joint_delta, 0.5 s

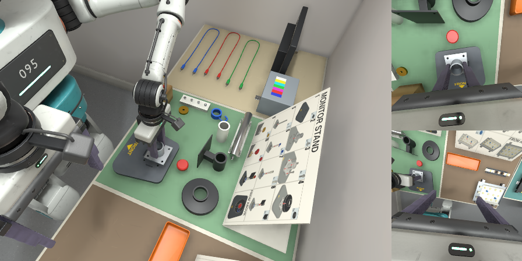R joints 131 45 -98 105 -56 103 -118, 380 -200 358, 0 0 -100, 0 -100 0, 128. L joints 104 26 -116 114 94 -67 81, 378 88 68, 0 0 -100, -5 -100 0, 38. Torso joints 362. Base. Camera 607 -271 770, -16 55 -82, 94 33 4

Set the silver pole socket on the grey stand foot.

L494492497516485506524490 B500500500
